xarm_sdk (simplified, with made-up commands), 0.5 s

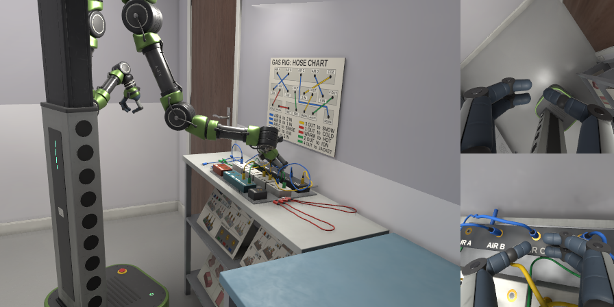R 530 -549 912, 67 -5 -74, -19 -98 -10, 17, tips 0 -17 130, 12 16 130, -12 17 132. L 358 340 1058, 11 33 -94, 48 -84 -24, 16, tips 0 17 130, 12 -16 131, -12 -16 130. Base. Camera -692 -1406 1334, 71 66 -24, 69 -72 3
right.set_servo_cartesian([529.7, -548.6, 911.6, -172.2, -41.7, -16.3])
right.set_gripper_position(112)
right.move_thumb(0.0, -17.0, 129.6)
right.move_index(11.5, 15.9, 130.5)
right.move_middle(-11.5, 17.5, 131.5)
left.set_servo_cartesian([358.0, 339.8, 1058.5, -165.6, -14.4, 26.3])
left.set_gripper_position(108)
left.move_thumb(0.0, 17.1, 129.8)
left.move_index(11.5, -16.0, 130.7)
left.move_middle(-11.5, -16.1, 130.5)
base.move(0.0, 0.0, 0.0)

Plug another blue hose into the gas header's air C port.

right.set_servo_cartesian([530.3, -548.0, 914.3, -171.4, -42.5, -16.8])
right.set_gripper_position(106)
right.move_thumb(0.0, -17.2, 129.4)
right.move_index(11.5, 15.6, 130.2)
right.move_middle(-11.5, 16.5, 131.2)
left.set_servo_cartesian([358.2, 339.6, 1058.3, -165.6, -14.4, 26.3])
left.set_gripper_position(109)
left.move_thumb(0.0, 17.6, 130.0)
left.move_index(11.5, -15.5, 131.1)
left.move_middle(-11.5, -15.3, 130.9)
base.move(0.1, 0.2, 0.0)
